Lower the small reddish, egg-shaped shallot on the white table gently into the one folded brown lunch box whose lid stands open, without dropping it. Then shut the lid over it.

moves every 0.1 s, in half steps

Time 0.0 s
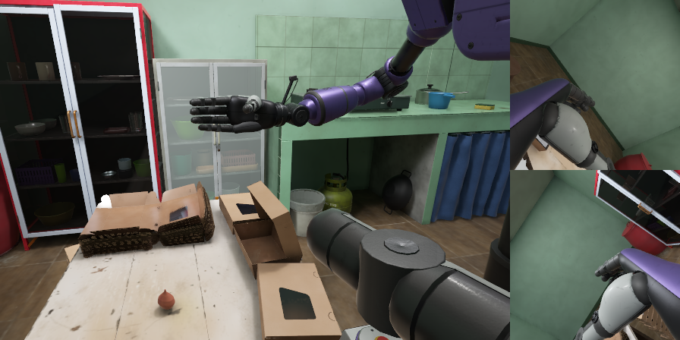C518 R473532503454491412411501546168t526482716i537682718m507683719r478684713l451681680e648517592 L492525265433502574573487567168t526518716i537318718m507317719r478316713l451319680e674568274

R503498500 L502498501
hold
Ri501500500m501500500r500482502l500496502 L503498500
Ri503500500m502500500r501428488l503461511
Ri504500500m503500500r503399448l510407492
Rm503500500r504419408l513398442
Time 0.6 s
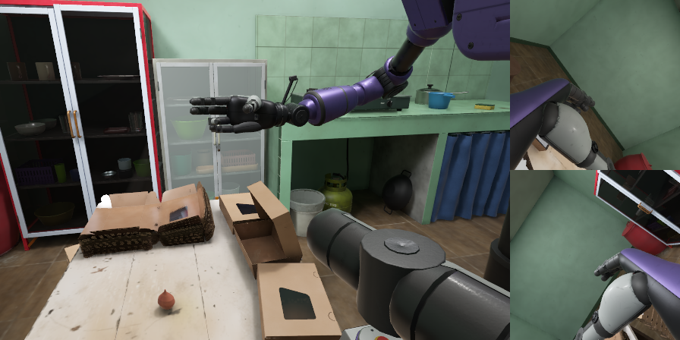C518 R473532503454491412411501546168t526481716i540682718m510683719r480586675l458601682e648517592 L492525265433502574573487567168t526518716i537318718m507317719r478316713l451319680e674568274

Rr504465429l508440421
Rl502487442
Rl500501480
Rt500501500i500498501m500499500r500501492l501502492
R501500486t500509502i500488501m500491500
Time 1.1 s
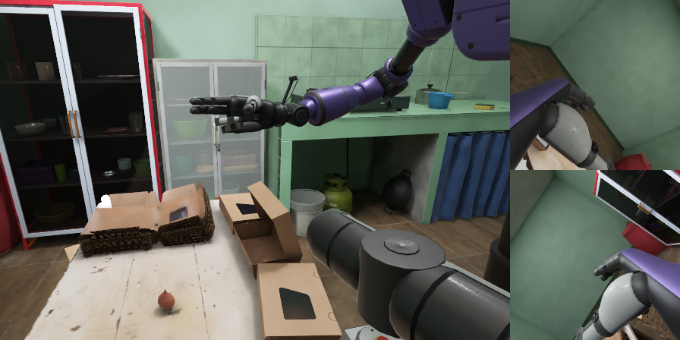C518 R473532503454491412411501546168t526482716i541681719m511682719r483570618l463568606e648517592 L492525265433502574573487567168t526518716i537318718m507317719r478316713l451319680e674568274

R502504460503500500500t500514502i500486501m500488500r500501495l500501497
R500510430507498498500t500513501i501489500m500488500
R500512409511496496500i501490500m500488500
R499512401519492492500i500489500m500488500
R499512401526490490500i500490500m500488500
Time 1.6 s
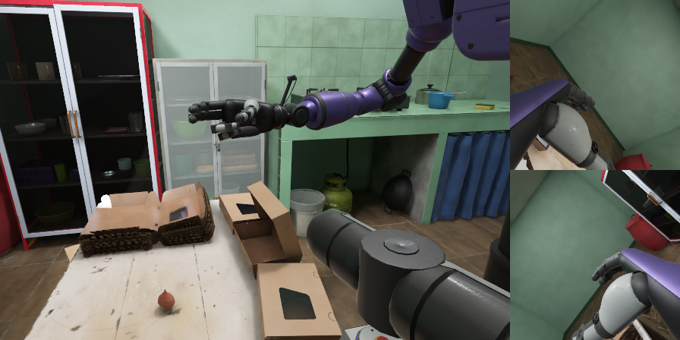C518 R472537480459501409409500541135t526498719i541658720m511661719r483570616l463568605e644529584 L492525265432502574573487567168t526518716i537318718m507317719r478316713l451319680e674568274

R497510402532488490500t500504498i500490500m500488500
R498514405534486489500t500510500i500490500m500488500
R498514408534486489500t500512500i500490500m500488500
R498514408536486491500t500512500i500489500m500488500e402510481
R498514408536486494500t500511500i500489500m500488500e394508478
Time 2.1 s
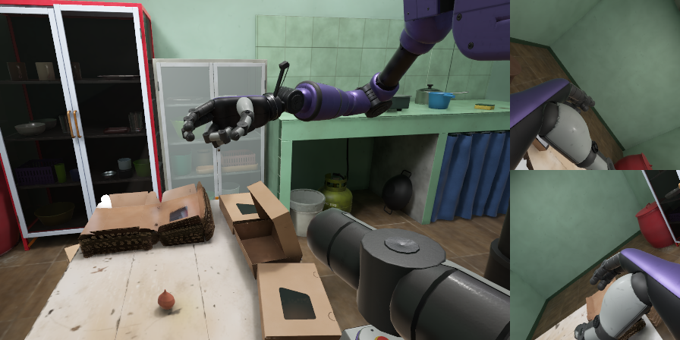C518 R470544454472532409404499529102t526513718i541641720m511641719r483570616l463568605e628534579 L492525265432502574573487567168t526518716i537318718m507317719r478316713l451319680e674568274

R497514409535486495500t500511500i500488500m500488500e390508470
R497516412535488495500t500511500i500487500m500488500
R498516411534488497500t500511500i500487500m500488500e399536430
R498518408533486498500t500511500i500494500m500490500e401542416
R497520402534486499500t500511500i500494500m500495500e394530415
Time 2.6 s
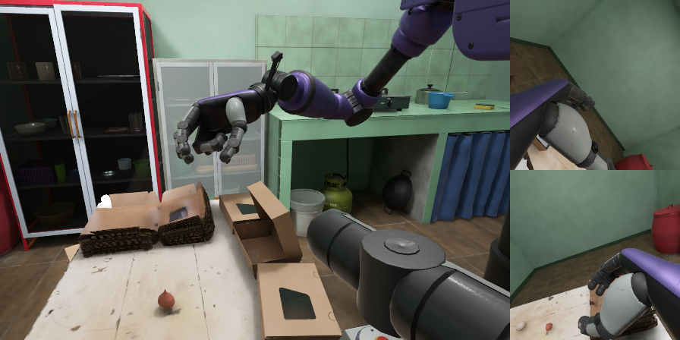C518 R469552429485560421401497516066t526530718i541624720m511622719r483570616l463568605e604541566 L492525265432502574573487567168t526518716i537318718m507317719r478316713l451319680e674569274

R496520401534486499500t500511500m500497500e388516413
R499522401534486499500t500511500e390512407
R499526401534486502500t500502499i500498499m500498499r500501499l501500499e395510401
R499528401534488502500t500502500i500500499m501500500r500501500l501500500e400508395
R499528401533488504500t500501500i500499500m500499500e407502390
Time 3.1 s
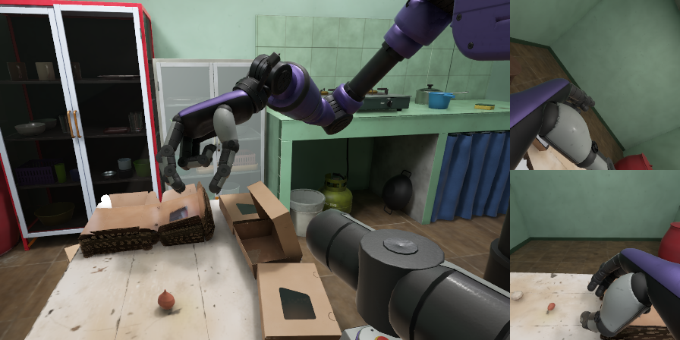C518 R468561404494582444400495503053t526540718i541620719m511620719r483571616l463569604e577544543 L492525265432502574573487567168t526518716i537318718m507317719r478316713l451319680e674568274

R500530399532486505500t500506500i500498500m500498500r500500498l500500498
R500534399530488504500t500502500i500500501m500501500r500499500l500499500
R500540396527490504500t500502500i500501500m500501500l500500501
R500544396521492506500r500500501e456500389
R501548405512494505500e475504404
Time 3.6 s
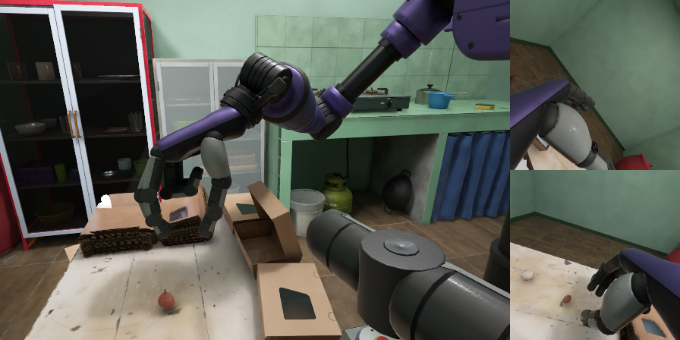C518 R467574378497594466401493491050t527544718i541620719m511620719r483570616l463568605e559543514 L492525265432502574573487567168t526518716i537318718m507317719r478316713l451319680e674568274

R501544423505498504500e491510423
R502536444
R502524466496500505500
hold
R503500500
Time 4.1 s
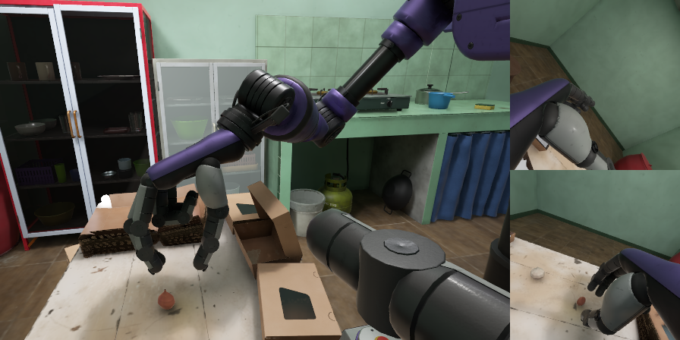C518 R466581367496595468401492490050t527544718i541620719m511620719r483570616l463568605e558545501 L492525265433502574573487567168t526518716i537318718m507317719r478316713l451319680e674568274

hold
hold
hold
hold
R503496500
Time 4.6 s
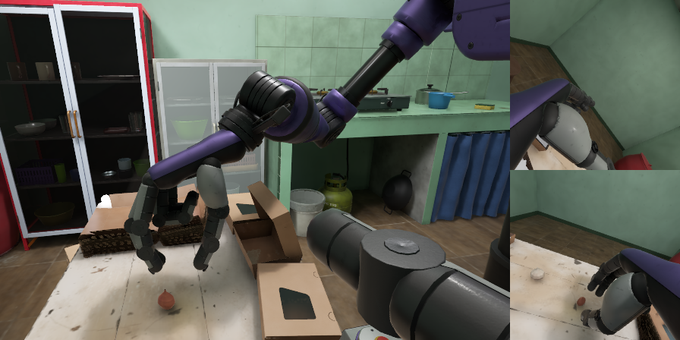C518 R466581367495594467401492490050t527544718i541620719m511620719r483570616l463568605e559546502 L492525265433502574573487567168t526518716i537318718m507317719r478316713l451319680e674568274

R504496501
hold
R502498501
hold
R500500500t500503500i500497500m500497500
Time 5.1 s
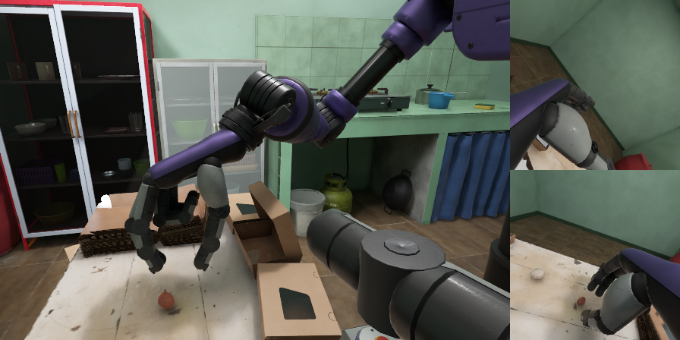C518 R466581367495594467401492490049t527544718i541620719m511620719r483570616l463568605e559546502 L492525265433502574573487567168t526518716i537318718m507317719r478316713l451319680e674568274

R494510495t500505500i500495500m500495500
R486526489
R483540483t499504500i500496500m500496500
R485544480500500500500t500502500i500499500m500499500l501500499
R492536481t500501500i500498500m500498500
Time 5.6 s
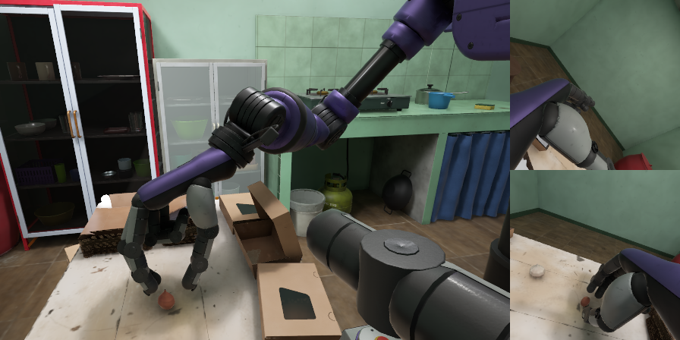C518 R462590363497595468401494489038t526550718i541614719m511614719r483570616l463568604e559546498 L492525265432502574573487567168t526518716i537318718m507317719r478316713l451319680e674568274

R498526483t500502500r500500499e499500476
R502518488i500498500m500498500r500501500
R502510491t500505500i500495500m500495500
hold
R503500500t500504500i500495500m500495500
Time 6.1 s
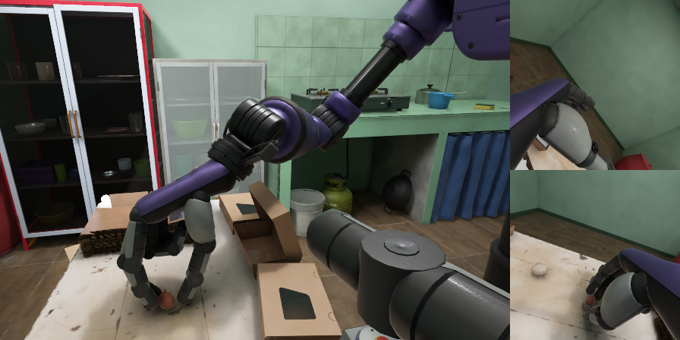C518 R462594361496594467401493490027t527555718i541608719m511608719r483571616l463569604e559547495 L492525265433502574573487567168t526518716i537318718m507317719r478316713l451319680e674568274

Rt500504500i500495500m500495500
Rt500504500i500495500m500495500
Rt500504500i500495500m500495500
Rt499499500i500495500m500501500
Ri500495500m500501500
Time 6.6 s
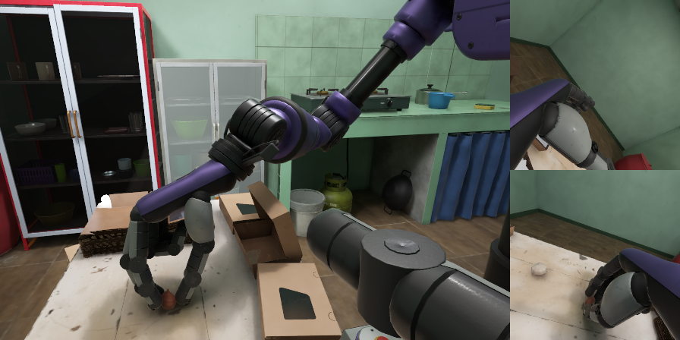C518 R462594361496594467401492490019t526557718i542601720m511604719r483571616l463568604e560547495 L492525265433502574573487567168t526518716i537318718m507317719r478316713l451319680e674568274

Rt500502499i500499499m500498499
Rt501508498i499499499m500496499r500500498l500500499
Rr500500495l500500495
Rr500500495
Rt500506499i500497499m500496499r500500495l501501496
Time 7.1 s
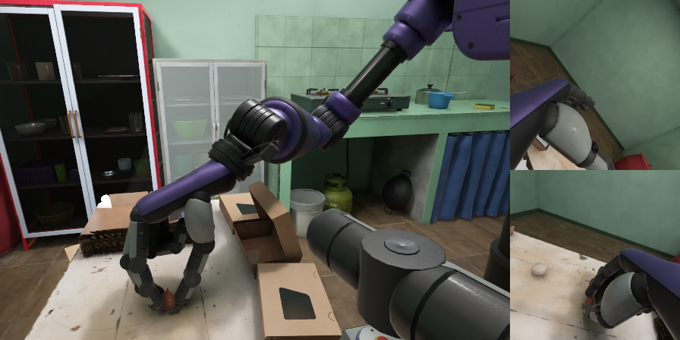C518 R462594361496594467401492490017t527559717i541601719m511604719r483570610l463569599e560547495 L492525265433502574573487567168t526518716i537318718m507317719r478316713l451319680e674568274

R503496500t500507499r499500495l501501496
R505480504r499501495l501501496
R506458508m500496498r500501495l501501496
R510442519500490500500t500507498i499497499m500495498r500501495l501501496
R517440527498476499500t500508498r500501495l500501496
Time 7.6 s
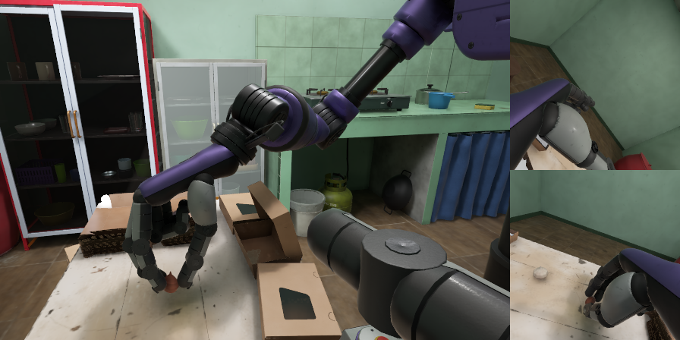C518 R464585363497594467401491485016t527560718i542600719m511603720r483571603l463571593e558546498 L492525265433502574573487567168t526518716i537318718m507317719r478316713l451319680e674568274

R516454531496468499500r499501496l500501497e466464563
R514468527494462498500r499502497l500501498
R511478524495460496500m499494497r499502498l500502498
R509478523494462495500
R510480526493462496500r500503498
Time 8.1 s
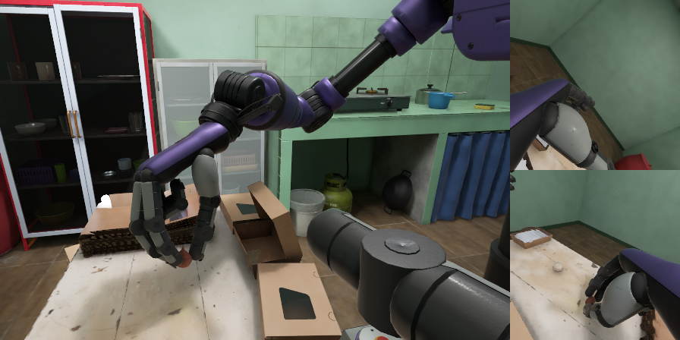C518 R468578370510593465413491452016t527560718i541600719m511603719r482573599l461573589e552536516 L492525265433502574573487567168t526518716i537318718m507317719r478316713l451319680e674569274

R511482527493462496500
R511484527493462496500
R512484526493464496500
R512484526494464495500
R515486525494464495500
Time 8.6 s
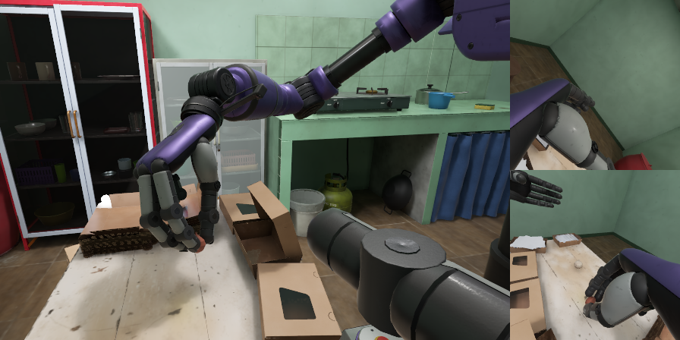C518 R473575376524591467436490424016t527560718i541600719m510603719r483575598l461573589e546526525 L492525265432502574573487567168t526518716i537318718m507317719r478316713l451319680e674569274

R514488524495464496500
R515492523495464496500
R515490523497464495500
R515492523497462495500
R516494521497462495500
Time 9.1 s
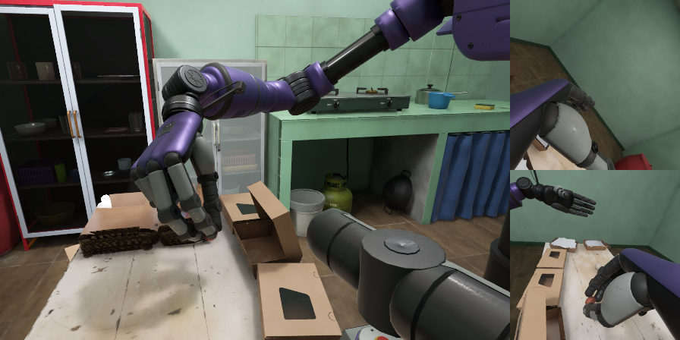C518 R477573383537589475466487407016t527560718i541600719m510603719r483575598l461573589e542522522 L492525265432502574573487567168t526518716i537318718m507317719r478316713l451319680e674569274

R519496521499462494500
R520496519499462494500
R519496518499462494500
R522498518502462494500
R523502519502462494500
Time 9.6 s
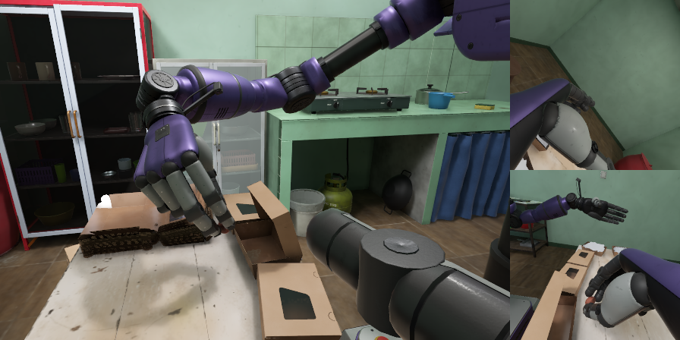C518 R483573389548587488501486401016t527560718i541600719m510603719r483575598l461573589e535518510 L492525265432502574573487567168t526518716i537318718m507317719r478316713l451319680e674569274

R531504523502464494500
R538508526503468497500
R541512523504478498500e491488467
R538514520e499498489
R523510513501498498500
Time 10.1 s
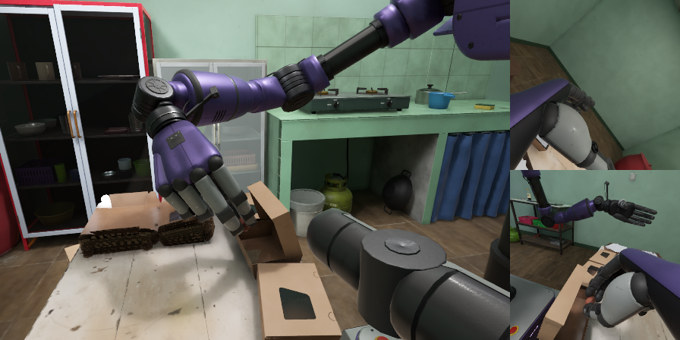C518 R493577395550586499520487403016t527560718i541600719m510603719r483575598l461573589e534517506 L492525265433502574573487567168t526518716i537318718m507317719r478316713l451319680e674568274

R511504506
hold
hold
R513514506501498498500
R525532510
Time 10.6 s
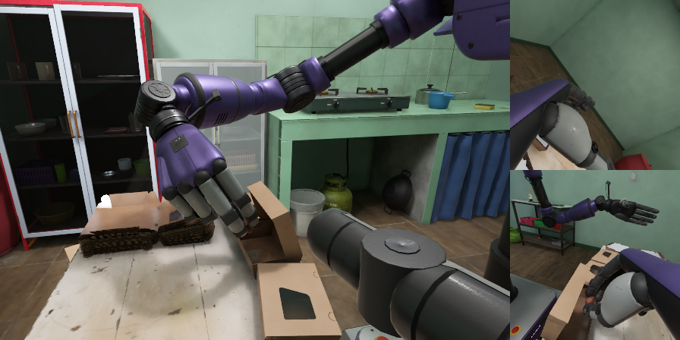C518 R495579396551586499521487403016t527560718i541600719m510603719r483575598l461573589e534518506 L492525265433502574573487567168t526518716i537318718m507317719r478316713l451319680e674568274

R534546512
R533548514
R530546511
R524540509
R519526505
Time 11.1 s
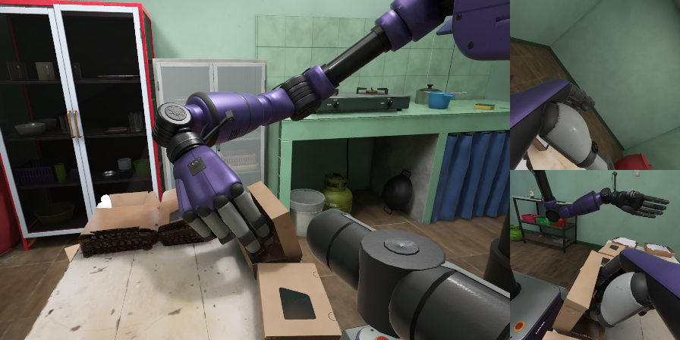C518 R502592399552586499520487403016t527560718i541600719m510603719r483575598l461573589e540525510 L492525265433502574573487567168t526518716i537318718m507317719r478316713l451319680e674568274

R513516503
R507508501
R504504501t499507498i500498499m500496498
R504502501t500502500i500499500m500499500
Rt500499500i500501500m500501500l500500501
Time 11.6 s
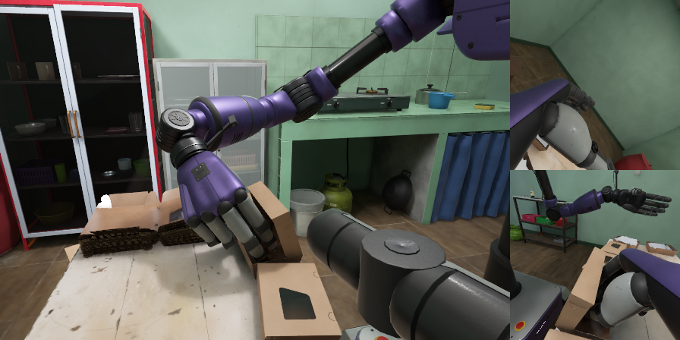C518 R503594399552586499520486403017t527559718i542600719m511604719r483575598l461573589e542526511 L492525265433502574573487567168t526518716i537318718m507317719r478316713l451319680e674568274

R502496501t500498500i500502500m500502500l500500501
R500492500t500497500i500504500m500503500l501500500
Rt500496500i500505500m500504500l501500500
R500496500t500492500i500511500m500509500r500497507l501497506
Rr500498506l500498506
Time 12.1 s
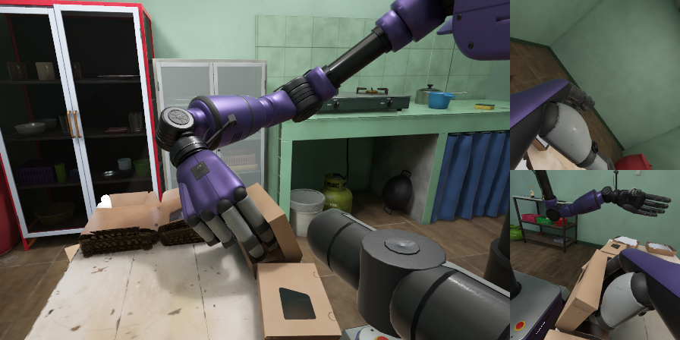C518 R503593399552586499520487403033t527552718i542610719m511612719r483573602l461571593e541526511 L492525265433502574573487567168t526518716i537318718m507317719r478316713l451319680e674568274

Rr500497511l501498505
Rr500499507l502496506
Rr499501506l502497506
Rr500500504l501498505
Rr500500503l501500503
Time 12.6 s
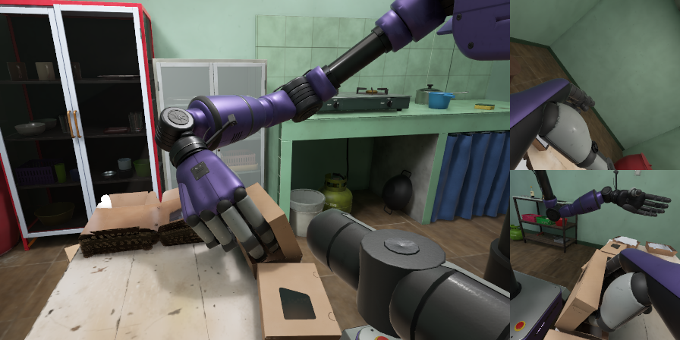C518 R503593399552586499520486403038t527549718i542613719m511614719r483572613l463567602e541526511 L492525265433502574573487567168t526518716i537318718m507317719r478316713l451319680e674568274

Rr500499502l501500503
Rr500499502l500501502
hold
R500496500r500499501
R493482496
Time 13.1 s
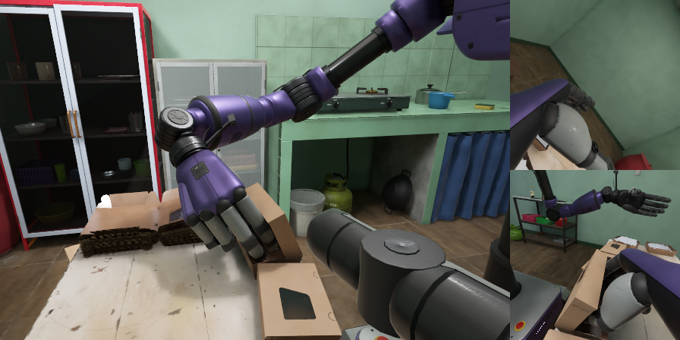C518 R503593399552586499520487403038t527549718i542613719m511614719r483571615l462568604e541526511 L492525265433502574573487567168t526518716i537318718m507317719r478316713l451319680e674568274

R482462493e473474467
R468438489
R456422487500500503500
R455414486497500513500
R465416486495498525500
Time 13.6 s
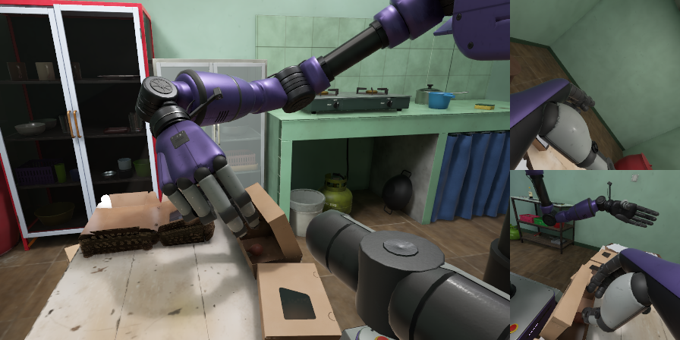C518 R492575395546589498522486403038t527549718i542613719m511614719r483570615l462568604e535518508 L492525265433502574573487567168t526518716i537318718m507317719r478316713l451319680e674568274

R492422494493498533500
R518426500489500535500e504488558
R542438509486500535500
R557446513486500533500
R569458513486498530500
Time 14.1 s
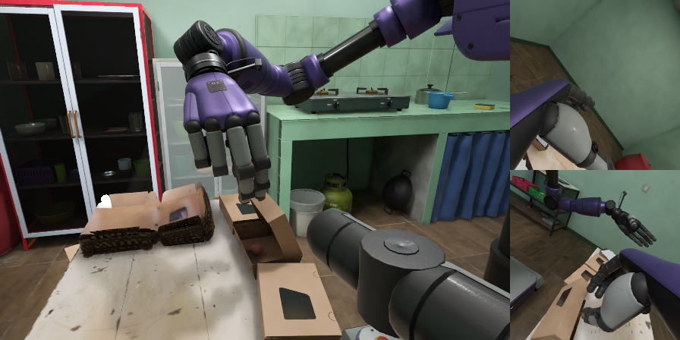C518 R498558396512599491526488404038t527549718i542614719m511614719r483570615l462568604e538514528 L492525265433501574573487567168t526518716i537318718m507317719r478316713l451319680e673568274

R575468515486498530500
R579482521487498528500
R579494523487496528500
R576518521487496525500
R569540520488496521500
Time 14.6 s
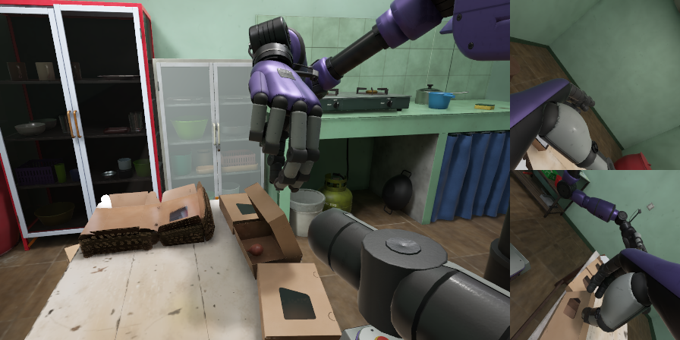C518 R516556399481596480530486406039t527549718i542614719m511614719r483570615l462568604e554518551 L492525265433502574573487567168t526518716i537318718m507317719r478316713l451319680e673568273

R547550515493496512500
R522544508497496503500
R507528501
hold
hold
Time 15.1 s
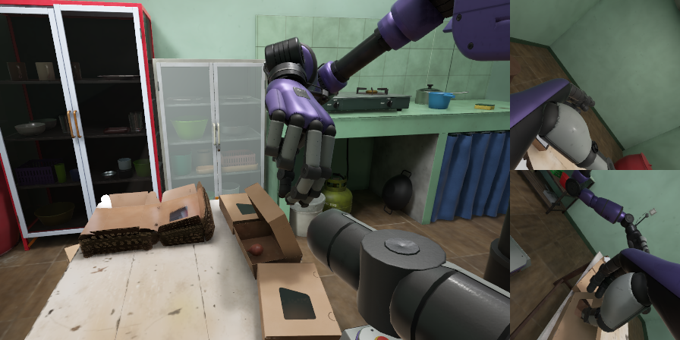C518 R520563401477595477532485407039t527549718i542614719m511614719r483570615l462568604e563522557 L492525265433502574573487567168t526518716i537318718m507317719r478316713l451319680e674569274

R502498501500500500500
hold
hold
R488502495
R472508490
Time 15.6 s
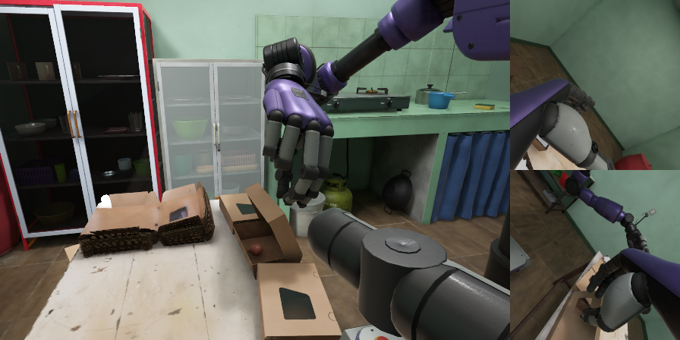C518 R518564400477595477533485407039t527549718i542614719m511614719r483570615l462568604e562522556 L492525265433502574573487567168t526518716i537318718m507317719r478316713l451319680e673568274

R463514485
R462514487
R463516488
R465522489
R466526491
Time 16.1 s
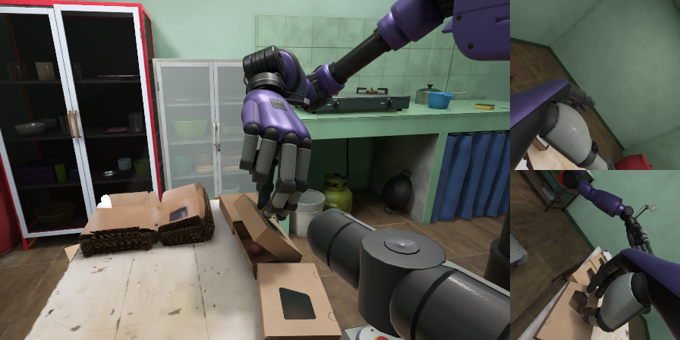C518 R507570397478595478533486407039t527549718i542614719m511614719r483570615l462568604e558524550 L492525265432502574573487567168t526518716i537318718m507317719r478316713l451319680e674569274

R469528490
R474530491
R475532493
R478532495
R484530494
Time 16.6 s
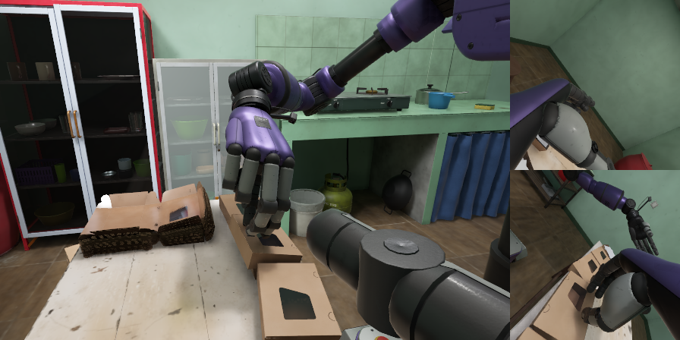C518 R499579394478595477533485407039t527549718i542614719m511614719r483570615l462568604e557526545 L492525265432502574573487567168t526518716i537318718m507317719r478316713l451319680e674569274

R490524497
R496516499
R499508502
R500504500499500502500
R500504500
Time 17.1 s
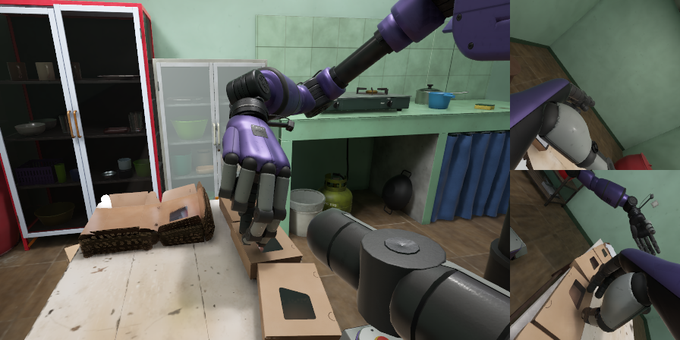C518 R498583394477595477533485407039t527549718i542614719m511614719r483570615l462568604e558528544 L492525265433502574573487567168t526518716i537318718m507317719r478316713l451319680e674568274

R500504500
hold
hold
R504472501
R506444502
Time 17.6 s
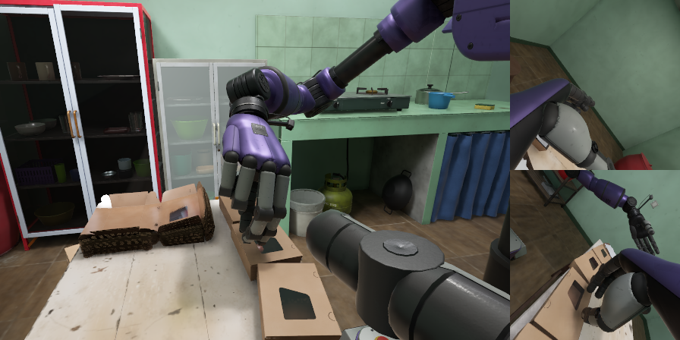C518 R498580394477594477533485407039t527549718i542614719m511614719r483570615l462568604e558528544 L492525265433502574573487567168t526518716i537318718m507317719r478316713l451319680e674569274

R512414507
R521402515
R529402521
R535414524
R533436519
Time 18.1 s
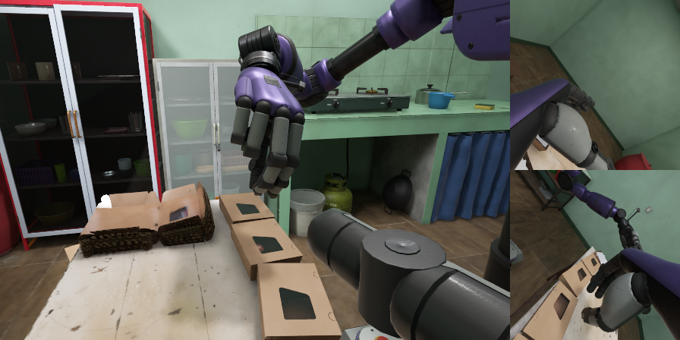C518 R505555399476594476532485407039t527549718i542614719m511614719r483570615l462568604e555519550 L492525265433502574573487567168t526518716i537318718m507317719r478316713l451319680e674568274

R524458515
R514480509
hold
hold
hold
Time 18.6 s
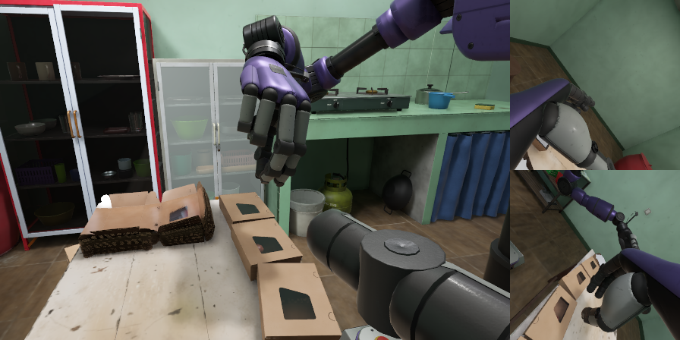C518 R507552400477594477533485407039t527549718i542614719m511614719r483570615l462568604e555517552 L492525265433502574573487567168t526518716i537318718m507317719r478316713l451319680e674569274

hold
hold
hold
hold
hold
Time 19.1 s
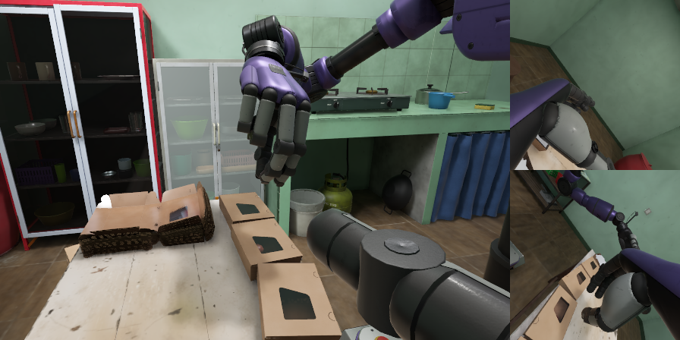C518 R507552400477595477533485407039t527549718i542614719m511614719r483570615l462568604e555517552 L492525265433502574573487567168t526518716i537318718m507317719r478316713l451319680e674569274

hold
hold
hold
hold
hold
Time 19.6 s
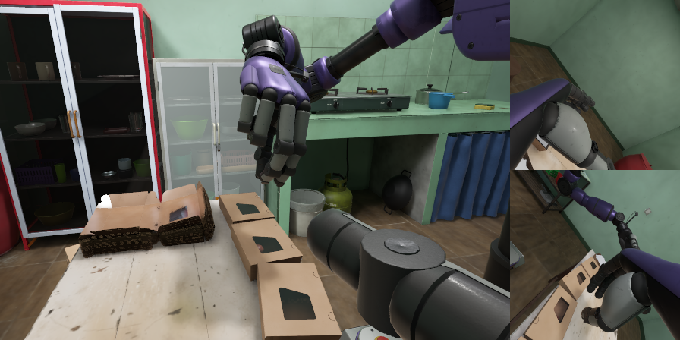C518 R507552400477595477533485407039t527549718i542614719m511614719r483570615l462568604e555517552 L492525265433502574573487567168t526518716i537318718m507317719r478316713l451319680e674568274

hold
hold
hold
hold
hold
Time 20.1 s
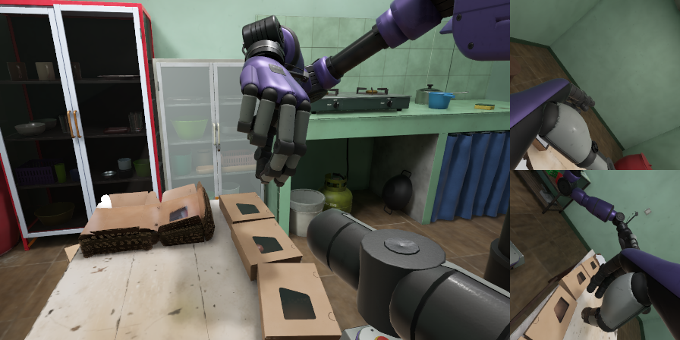C518 R507552400477595477533485407039t527549718i542614719m511614719r483570615l462568604e555517552 L492525265433502574573487567168t526518716i537318718m507317719r478316713l451319680e674568274

done
